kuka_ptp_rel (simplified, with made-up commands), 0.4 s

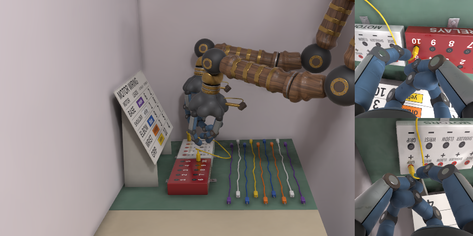R joints 25 18 -18 86 17 -93 -52, 705 -310 119, 17 18 -97, 67 70 25, 0, tips 0 10 162, 20 0 179, 0 -25 113, -19 0 179. L joints -6 17 -25 87 11 -89 -14, 651 -59 120, 17 -18 -97, -67 70 -25, 0, tips 0 -11 161, 20 -1 179, 0 25 113, -20 0 179. Torso joints 604. Base. Camera 522 1474 600, 14 -96 -25, -99 -12 -6

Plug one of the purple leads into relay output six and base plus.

R: PTP_REL {A1 2.66, A2 -2.31, A3 -2.53, A4 4.56, A5 -2.56, A6 -5.81, A7 -14.25}
R: SET_thumb({thumb_x 0.0, thumb_y 0.6, thumb_z -1.0})
L: PTP_REL {A1 6.47, A2 -3.04, A3 -0.39, A4 5.25, A5 -0.15, A6 -7.82, A7 -19.97}
L: GRIP(0.5)
L: SET_thumb({thumb_x 0.0, thumb_y 0.6, thumb_z 1.1})
